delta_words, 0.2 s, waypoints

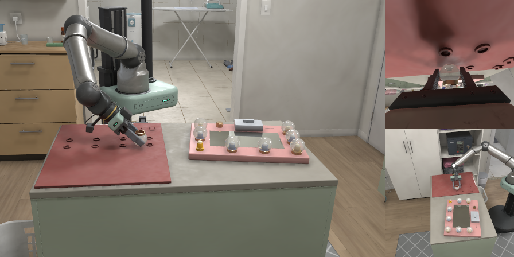R -162 532 1297, 70 70 10, -13 0 99, 50. Base. Camera 563, 1 35 94, 100 -3 0

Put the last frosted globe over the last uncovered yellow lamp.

R right 0 tipleft 1 close 17 B500500500
